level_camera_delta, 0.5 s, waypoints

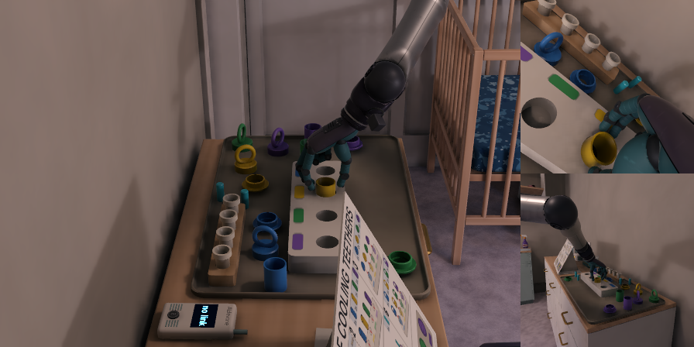R 104 770 1348, 0 100 0, -100 0 0, 44, tips 15 17 124, 24 76 126, 6 75 125, -10 42 57, -22 42 51. Base. Camera 839, -2 48 87, 100 4 0

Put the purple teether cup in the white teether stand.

R498464568500500500512t500495500i500506500m500507500r500499506l500498506 B500500500
